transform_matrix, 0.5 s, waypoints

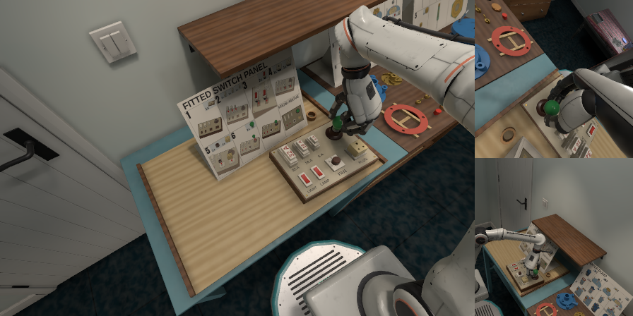R 549 -197 120, 28 12 -95, -89 -34 -31, 36, tips 20 37 177, 34 94 178, 9 95 178, -15 61 79, -31 60 72. Base. Camera 261 285 701, 49 -17 -85, -46 -89 -9
matrix: 0.363 -0.888 0.283 0.549 -0.932 -0.342 0.124 -0.197 -0.014 -0.309 -0.951 0.120; gripper: 0.036; thumb: 0.020 0.037 0.177; index: 0.034 0.094 0.178; middle: 0.009 0.095 0.178; ring: -0.015 0.061 0.079; little: -0.031 0.060 0.072
base: 0.000 0.000 0.000

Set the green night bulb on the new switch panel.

matrix: -0.543 -0.795 0.270 0.548 -0.839 0.522 -0.151 -0.198 -0.021 -0.309 -0.951 0.120; gripper: 0.021; thumb: 0.025 0.055 0.172; index: 0.033 0.082 0.176; middle: 0.009 0.087 0.175; ring: -0.015 0.062 0.079
